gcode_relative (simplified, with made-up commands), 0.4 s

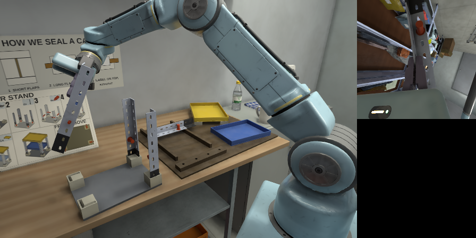R 627 171 326, -25 73 -64, -63 -62 -46, 2. Base. Camera 90 480 480, 52 -77 -38, -83 -56 -1

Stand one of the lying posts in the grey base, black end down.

G91 G1 X-19.7 Y36.7 Z-25.7 A-6.4 B9.2 C11.5 S0.0
